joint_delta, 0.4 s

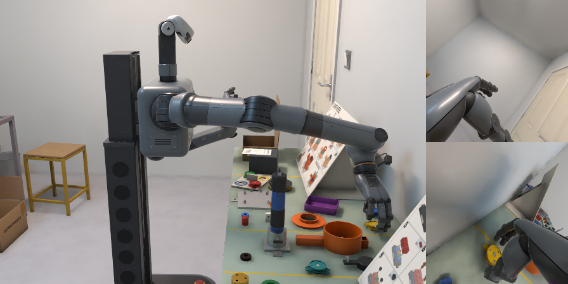R joints 86 50 -101 47 -104 79 -79, 690 -382 28, -1 0 -100, 12 -99 0, 56, tips 16 10 124, 27 83 124, 6 83 125, -13 40 67. L joints -29 14 2 139 -82 -79 147, 330 474 247, 72 69 3, 66 -68 -31, 96, tips 17 13 122, 29 -106 123, 6 -107 125, -18 -107 121. Torso joints 539. Base. Camera 249 -1509 582, -2 96 -27, 100 3 0

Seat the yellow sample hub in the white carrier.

R495496500496499495502494t500504500i500496500m500496500r500500500 B500500500
